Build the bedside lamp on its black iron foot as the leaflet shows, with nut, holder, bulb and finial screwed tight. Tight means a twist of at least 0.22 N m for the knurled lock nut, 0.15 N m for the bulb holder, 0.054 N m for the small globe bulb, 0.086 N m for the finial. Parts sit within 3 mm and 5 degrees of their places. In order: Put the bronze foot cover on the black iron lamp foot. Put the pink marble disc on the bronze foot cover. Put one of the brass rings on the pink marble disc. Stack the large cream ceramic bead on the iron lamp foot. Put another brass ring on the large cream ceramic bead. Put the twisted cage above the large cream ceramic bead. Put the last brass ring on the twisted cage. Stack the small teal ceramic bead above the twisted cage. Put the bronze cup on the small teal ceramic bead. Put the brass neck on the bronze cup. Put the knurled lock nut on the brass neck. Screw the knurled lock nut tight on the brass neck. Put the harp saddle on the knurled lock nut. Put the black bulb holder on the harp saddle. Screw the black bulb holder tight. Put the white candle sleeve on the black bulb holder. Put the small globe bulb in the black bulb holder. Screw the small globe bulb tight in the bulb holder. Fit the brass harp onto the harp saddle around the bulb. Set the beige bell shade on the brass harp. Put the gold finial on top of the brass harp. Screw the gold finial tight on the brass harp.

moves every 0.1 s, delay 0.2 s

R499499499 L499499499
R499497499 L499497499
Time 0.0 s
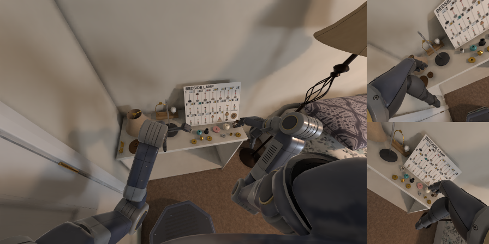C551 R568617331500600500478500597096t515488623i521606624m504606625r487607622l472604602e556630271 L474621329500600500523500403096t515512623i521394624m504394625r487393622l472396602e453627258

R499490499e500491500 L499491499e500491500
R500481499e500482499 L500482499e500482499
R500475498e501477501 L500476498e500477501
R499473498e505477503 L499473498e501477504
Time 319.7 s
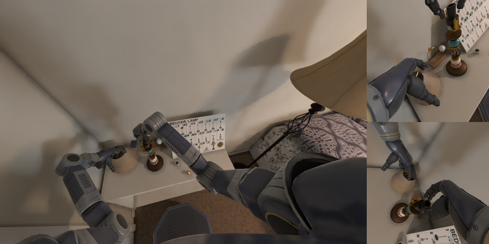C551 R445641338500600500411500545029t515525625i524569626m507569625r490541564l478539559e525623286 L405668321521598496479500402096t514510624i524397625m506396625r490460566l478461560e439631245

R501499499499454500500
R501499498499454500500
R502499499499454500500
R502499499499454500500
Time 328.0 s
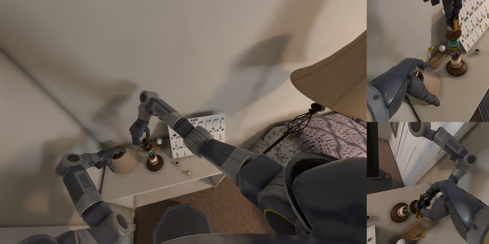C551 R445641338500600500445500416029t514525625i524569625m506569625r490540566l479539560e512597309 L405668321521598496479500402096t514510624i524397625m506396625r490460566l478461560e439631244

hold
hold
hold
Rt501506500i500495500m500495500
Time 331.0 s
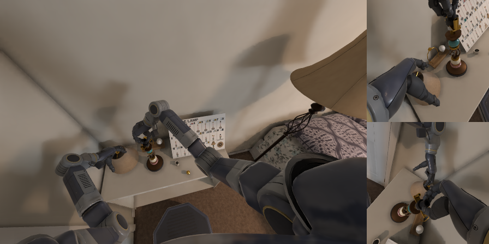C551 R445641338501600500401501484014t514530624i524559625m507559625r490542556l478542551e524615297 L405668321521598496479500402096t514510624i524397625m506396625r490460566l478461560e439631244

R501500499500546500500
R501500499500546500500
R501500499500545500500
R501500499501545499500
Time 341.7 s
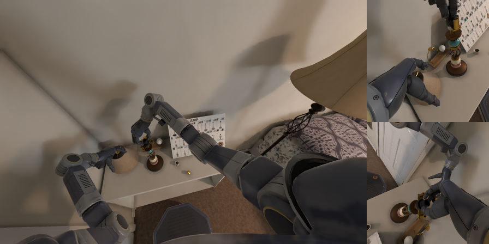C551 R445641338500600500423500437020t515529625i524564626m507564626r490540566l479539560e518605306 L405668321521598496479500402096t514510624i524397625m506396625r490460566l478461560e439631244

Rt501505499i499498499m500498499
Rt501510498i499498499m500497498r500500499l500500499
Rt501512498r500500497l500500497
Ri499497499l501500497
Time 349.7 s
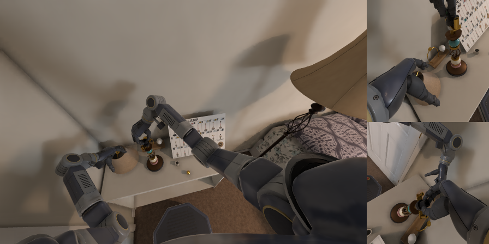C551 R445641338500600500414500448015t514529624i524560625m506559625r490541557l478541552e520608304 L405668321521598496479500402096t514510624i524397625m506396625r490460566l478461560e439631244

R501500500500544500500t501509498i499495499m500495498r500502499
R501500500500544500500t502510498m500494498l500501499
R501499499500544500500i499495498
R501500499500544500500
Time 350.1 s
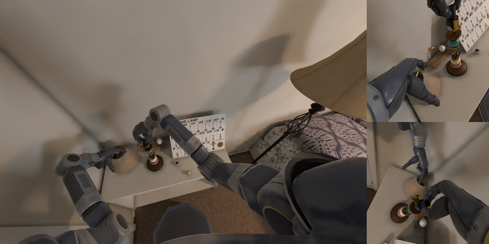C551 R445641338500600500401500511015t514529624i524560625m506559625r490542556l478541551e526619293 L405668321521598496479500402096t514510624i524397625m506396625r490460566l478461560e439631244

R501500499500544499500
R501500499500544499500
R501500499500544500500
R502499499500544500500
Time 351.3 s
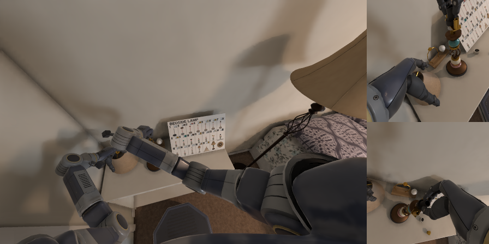C551 R446641338500600500515500599015t514529624i524560625m506559626r490543556l478542551e511617284 L405668321521598496479500402096t514510624i524397625m506396625r490460566l478461560e439631245

Rt499500500i501500500m500501500
Rt500498500i500502500m500502500
R501499499500499500500t500497500i500503500m500503500
R501500499499483500500t500496500i500504500m500504500
R501500499499463500500t501497500i500506500m500508500r500498503l500498503
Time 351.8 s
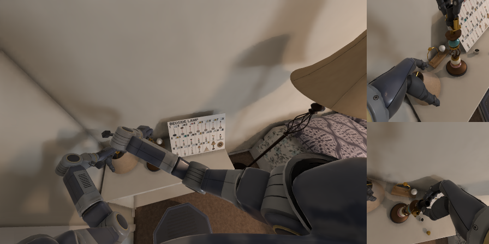C551 R445641338500600500515500599019t514527624i524561625m506561626r490543556l478542551e511617284 L405668321521598496479500402096t514510624i524397625m506396625r490460566l478461560e439631244

R502500499500454501500t501499500i500505500r500499503l500499503
R502499499500452501500i500504500r500498507l501498506
R501499499500451500500m500501500r500500504l500500504
R501500499500450501500r500499503
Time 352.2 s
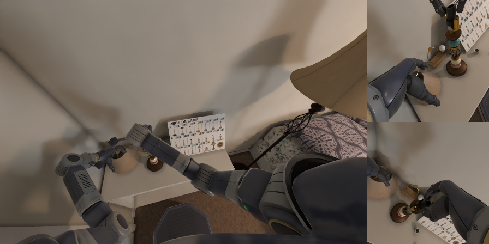C551 R445641338500600500461501592028t514525624i524567625m506569626r490542559l478541553e519622284 L405668321521598496479500402096t514510624i524397625m506396625r490460566l478461560e439631245

R501500499500451501500r500500502l500500502
R501500499499451501500r500500502
R501499499499451501500r500500502
R501499499499451500500r500500502l501500501
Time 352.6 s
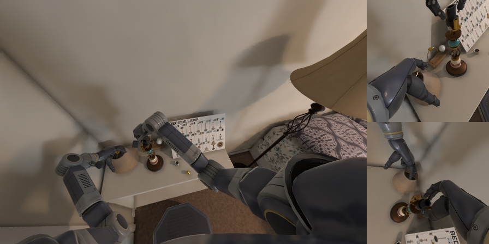C551 R445641338501600500409501541029t514525624i524569625m506569626r490541563l478540557e526623287 L405668321521598496479500402096t514510624i524397625m506396625r490460566l478461560e439631245

R501499499500451500500
R501499499499451501500r500499501l500499501
R502499498499451500500r500499501l500499501
R502499498500452500500
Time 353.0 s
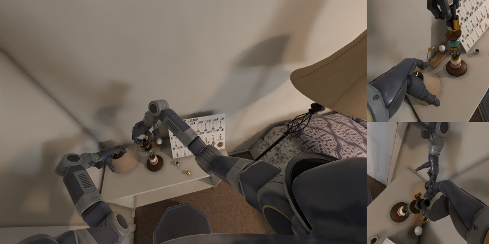C551 R445641338501600501403501477029t514525624i524569625m506569626r490541565l479540559e524614299 L405668321521598496479500402096t514510624i524397625m506396625r490460566l478461560e439631244

R501498499500468501500
R501498499499488501500
hold
R502499498500500500500
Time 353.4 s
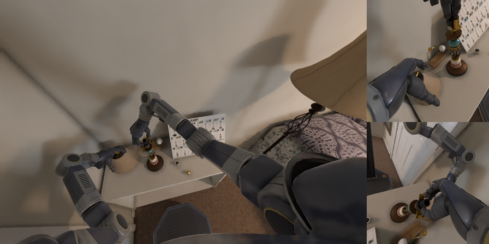C551 R445641338500600500437500422029t514525624i524569625m506569626r490540566l478539560e515599309 L405668321521598496479500402096t514510624i524397625m506396625r490460566l478461560e439631244

hold
hold
Rt501504501i500496501m500494500
hold
R502499499t500504500i500495500m500494500
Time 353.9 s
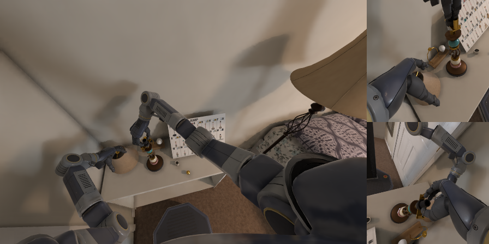C551 R445641338500600500438500422029t514525624i524569625m506569626r490540566l478539560e514598310 L405668321521598496479500402096t514510624i524397625m506396625r490460566l478461560e439631244

Rt500506500i500493500m500494500
Ri500493500m500494500
Rt500500499i500494500m500494500
Rt500503499i499498499m500498499
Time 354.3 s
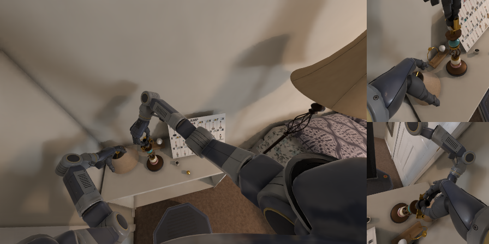C551 R445641338500600500437500422019t515529625i524563626m506562626r490540566l478539560e514598310 L405668321521598496479500402096t514510624i524397625m506396625r490460566l478461560e439631244

Rt501509497i499497498m500497497r500500499l501500499
Rt501514497i499495498m500496497r500500497l501500497
Rt501515496m500494497
Ri499494498r500500497
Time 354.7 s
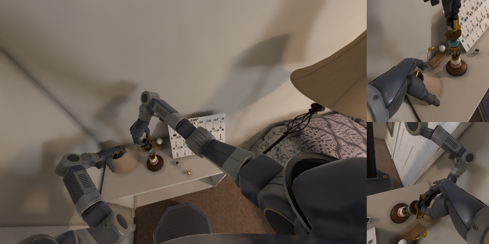C551 R445641338500600500437500422016t515528625i524560626m506560626r490540566l478539559e514598310 L405668321521598496479500402096t514510624i524397625m506396625r490460566l478461560e439631244

Rt501512497r500500497l501500497
hold
Rr500500497
Rr500500497l500500498
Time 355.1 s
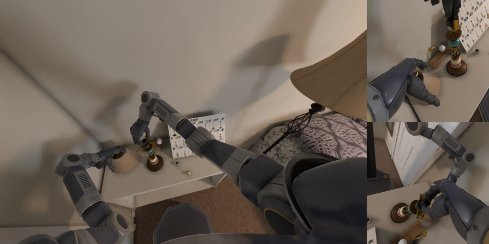C551 R445641338500600500437500422014t515531624i524560626m507560625r490540563l479539557e514598310 L405668321521598496479500402096t514510624i524397625m506396625r490460566l478461560e439631244

hold
hold
Rr500501498l500501499
R501499499500507500500
R501499499501524500500
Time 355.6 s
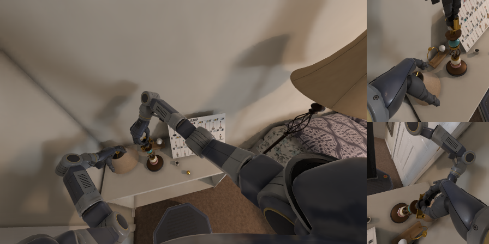C551 R445641338500600500437500422015t515530624i524560625m507560625r490540559l479539553e514598310 L405668321521598496479500402096t514510624i524397625m506396625r490460566l478461560e439631244

R501499499501538500500r499501499l500501499
R501499499500543500500
R501500499500544501500
R501500499500544501500t503513497r500502499l500501499
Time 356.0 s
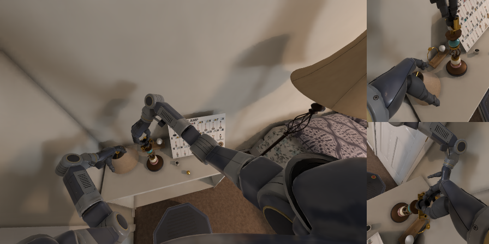C551 R445641338501600500416501446014t514530624i524560625m507560625r490541557l479540552e520607305 L405668321521598496479500402096t514510624i524397625m506396625r490460566l478461560e439631244

R501499499500544500500
R501499499500544500500
R501500499500544500500
R501500499500544500500
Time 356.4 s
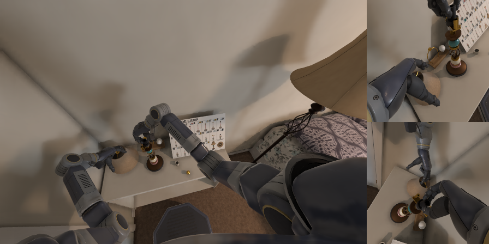C551 R445641338500600500401500510014t514531625i524560625m507560625r490542556l478542551e527619294 L405668321521598496479500402096t514510624i524397625m506396625r490460566l478461560e439631244

R500499499500544500500
R501499499500544499500
R501500499500545499500
R501500500500545499500
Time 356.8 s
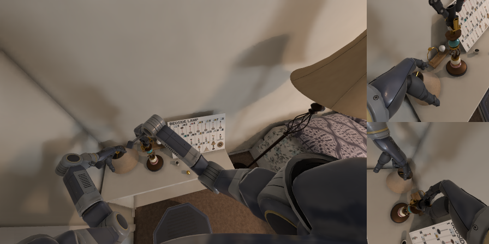C551 R445641338500600500428500570014t514531625i524560625m507560625r490543556l478542551e526623285 L405668321521598496479500402096t514510624i524397625m506396625r490460566l478461560e439631245

R501499500501537500500t505513496
R501499500501520500500
hold
hold
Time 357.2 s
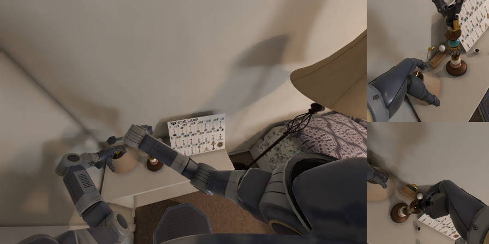C551 R445641338500600500483500599014t512531625i524559625m507561625r490543556l478542551e518621284 L405668321521598496479500402096t514510624i524397625m506396625r490460566l478461560e439631245

Rt507511497i499496499m499494498 Lt501496501i500503501m500503500
Rt503505499i499498499m500498499 Lt501488501i500513501m500511500
Rt500499500i500501500m500501500 Lt500487500i500514500m500512500
R501498499t500498500i500502500m500502500 Lt500490500m500512500
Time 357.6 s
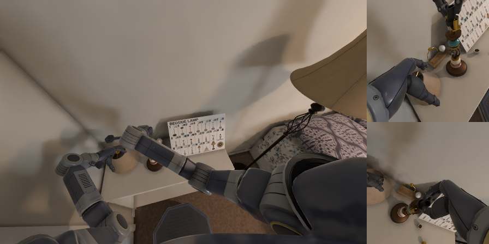C551 R445641338500600500488500599014t512530624i524559625m507560625r490543556l478542551e516620284 L405668321521598496479500402096t515510624i524397625m506396625r490460566l478461560e439631245

R502490499t500497500i500503500m500503500 Lt500491499i500510499m500512500
R504481500t501497500i500504500m500504500 L502499499500499501500t500488500i500512500m500512500
R513476502500501501500t501492500i500511500m500511500r500500503l500499503 L508495499500494501500t500488500i500506500m500511500
R522477505499501503500t502485500i500518500m500518500r500499504 L514490499500489502500t500495500i500505500m500505500
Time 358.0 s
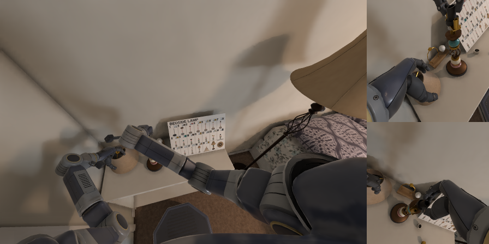C551 R445640338500600500489500599019t512528625i524561625m507562626r490543556l478542551e516620284 L405668321521598496479500402068t515495625i524413625m506412625r490460566l478461560e439631245

R521492513498500509500t502485500i500518500m500517500r500498507l501498506 L519487498500486503500t500497500i500503500m500504500
R515510520498500515500l500499504 L522485498500483503500i500502500m500501500
R510521519498501518500t501495500r500500503l500500503 L522485498500482503500t500489499i499506500m500506499r500499498l501500498
R507524513499502519500r500500502l500500502 L521485499500483502500t500497500i500501500m500502500r500499500l501500500
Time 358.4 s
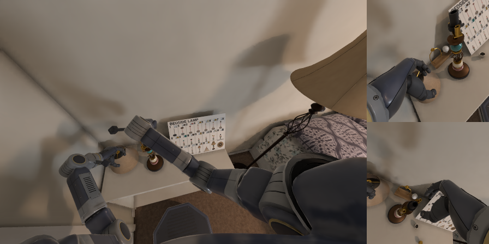C551 R452632342493600499489500599049t513515625i524578625m507579626r490542560l478540554e519621285 L410664321518598498494500400048t515485624i524422625m506422625r490460566l478461560e443632238

R507525506499502519500t501500500r500500502 L521486499500483502500t500501500m500499500r500500501
R508525500498501519500r500499503 L521486499500483503500i500498500l500500501
R510525494499501519500r500500502l501500501 L521485499499483503500m500498500
R511525490499501519500r500500501 L521485500499483502500
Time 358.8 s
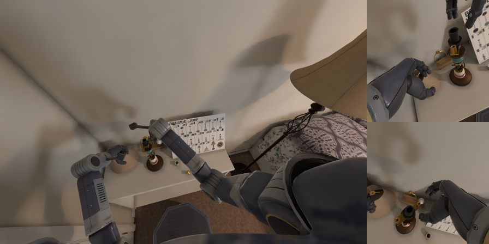C551 R454642348466594497491500600058t514510625i524583625m507583626r490541564l478540558e530627278 L419658321514599502520500402041t515480624i524425625m506425625r490459566l479461559e446632227

R511526489499501518500 L521486501499482502500
R511526488499501518500l500499501 L520486503499482502500
R511526488498502519500 L518485506499483502500
R508525487499502519500 L518485509498483502500
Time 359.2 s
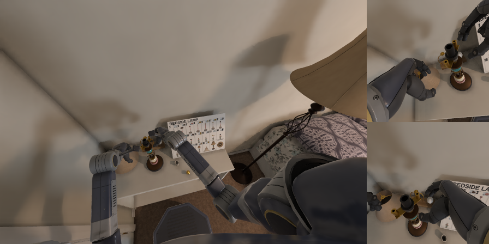C551 R457653345441581495492500600057t515510625i524583625m507583626r490541566l479540559e541632264 L427652321509599504545500411045t515483624i523424625m506423625r490460566l479461560e445632225

R499523489500501516500 L518486511498482502500
R490519492499501512500 L517486513498482502500
R482513494 L516486516498483502500
R476507496500500502500 L516486518498483502500
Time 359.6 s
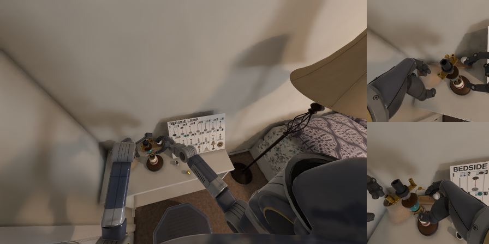C551 R459662340423564495494500600057t515510625i524583625m507583626r490541566l479539560e548632254 L434646325505600504565500424045t515483624i523424625m506423625r490460566l479461560e443632235

R476504497 L515486520497483501500
R480502498 L514489521497484501500
R489500498 L510500516499489501500
R497499498 L506512508500494500500
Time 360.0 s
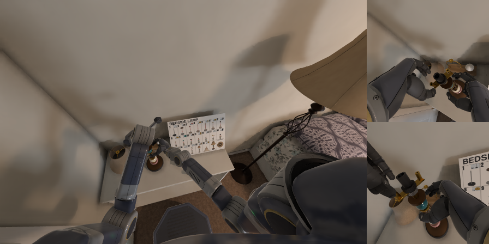C551 R449667338418557495495500600057t515510625i524583625m507583626r490541566l478539560e546632257 L442640333501600501585500447045t515483624i523424625m506423625r490460566l479461560e445629254

L503518501
L500518499500500500500
L499511499
L500504500
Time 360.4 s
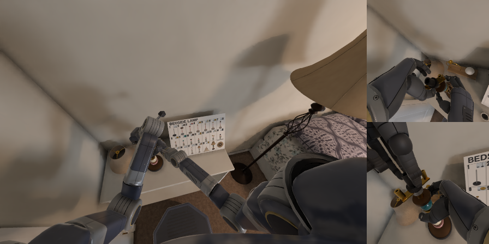C551 R446668338418558495495500600057t515510625i524583625m507583626r490541566l478539560e545632258 L445643338500600500590500457045t515483624i523424625m506423625r490460566l479461560e447627259

hold
hold
hold
hold
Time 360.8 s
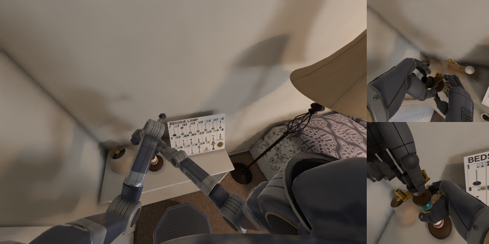C551 R446668338418558495495500600057t515510625i524583625m507583626r490541566l478539560e545632258 L445646338500600500590500457045t515483624i523424625m506423625r490460566l479461560e447628258

L500500498
hold
hold
hold
R499499499t500508500i499491500m500491500 L500499499t500494500i500504500m500505500
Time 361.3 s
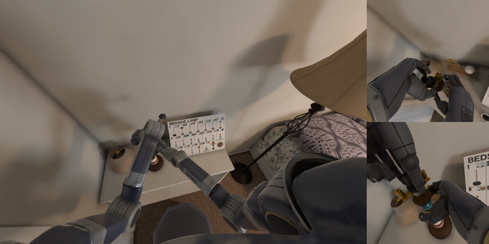C551 R446668338418558495495500600057t515510625i524583625m507583626r490541566l478539560e545632258 L445647338500600500590500457045t515483624i523424625m506423625r490460566l479461560e447628258

Rt500512500i499488500m500488500
Rt500511500i500488500m500487500 Li500504500
Rt500509500i500495500m500494500 Lt500496500i500504500m500505500
Rt500503500i500496500m500499500 Lt500501500i500504500
Rt501512497i499494499m499493497r500500499l500500499 Lt500501500i500504500m500505500
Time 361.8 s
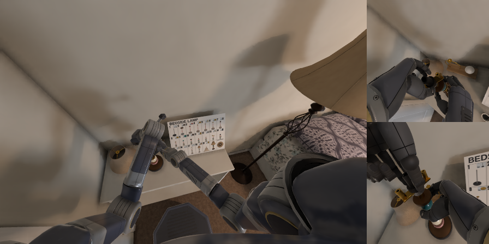C551 R446668338418558495495500600040t515519625i523574625m507574626r490541566l478539560e545632259 L445646338500600500590500457037t515479624i523427625m506427625r490460566l479461560e447628258

Rt502526492i498487497m499486495r500500497l501500497 Li500504500m500505500
R500500499t503531489i498485495m499483493 Li500504500m500505500
Rt502528491i499487496m499485495r500500497l501501497 Li500504500m500505500
Ri499486496m500484494r500500497l501501497 Li500504500m500499500
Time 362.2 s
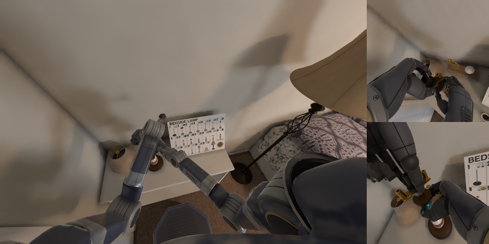C551 R446668338418558495495500600033t515522625i524570625m506571625r490541566l478539559e545632259 L445646338500600500590500457032t515479625i523432625m506432625r490460566l479461560e447628258

Rt502526492m500485495 Lt500492498i500502499m500503498r500500499
Rt502524493i498488497m500486496r500500497l500500498 Lt502476494i499509497m500510495r500500497l500500498
Rt501522494i498489498m499487496r500500497l500500498 Lt502470491i498512496m500514494l501500497
Rt501520495i498490498m499488497l500500498 Lt502473492i498513496r500500497
Rt501518496i499491498m500489497r500501497l500501498 Lm499514495r500500497l501499497
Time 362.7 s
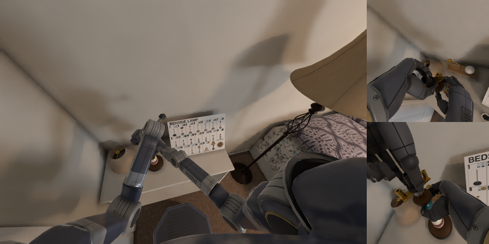C551 R446668338418558495495500600032t515523624i524569625m507570625r490540560l479540554e545632259 L445647338500600500590500457027t515477624i524435625m506435625r490460565l479461559e447628258

Rt501516496m500490497 Lt502474492r500500497
Rt500515496i499492498m500491497 Li498513496r500500497l500500498
Rt500514497i499493499r499501499l500501499 Lr500500497l500500498
hold
